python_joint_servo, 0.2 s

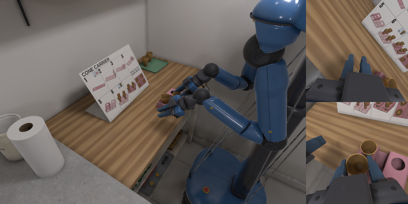R joints -54 -4 127 -15 -81 18, 393 109 972, 61 38 -70, 53 -85 0, 51. L joints -2 -30 141 -18 -61 47, 409 261 960, 76 23 -60, 52 -78 35, 20. Torso joints 682. Base. Camera 102 868 1591, 39 -67 -64, -86 -50 0
right.servo_j([-0.934, -0.062, 2.223, -0.271, -1.408, 0.316])
right.gripper.move(0.051)
left.servo_j([-0.042, -0.526, 2.468, -0.307, -1.069, 0.821])
left.gripper.move(0.020)
torso.move(0.682)
base.move(0.000, 0.000, 0.000)

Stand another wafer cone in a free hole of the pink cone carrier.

right.servo_j([-0.936, -0.087, 2.186, -0.275, -1.348, 0.334])
right.gripper.move(0.049)
